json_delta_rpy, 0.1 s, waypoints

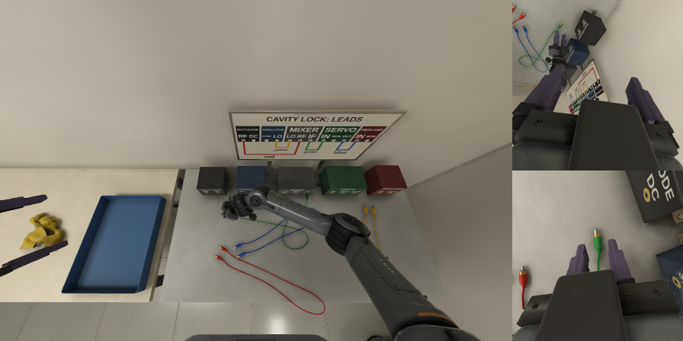R 408 142 59, 11 46 -88, 97 -23 1, 32. L 277 430 510, 54 -28 -79, 82 40 42, 94. Base. Head 0 64. Camera 222 0 872, 44 0 -90, 0 -100 0

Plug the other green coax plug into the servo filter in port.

{"right": {"position": {"x": -0.5, "y": 6.1, "z": -19.9}, "rotation": {"roll": 0.0, "pitch": 0.0, "yaw": -0.8}}, "left": {"position": {"x": 0.2, "y": 0.0, "z": -0.9}}, "base": {"forward": -0.1, "left": 0.0, "turn_left": 0.0}, "head": {"pan": 0.8, "tilt": -0.2}}
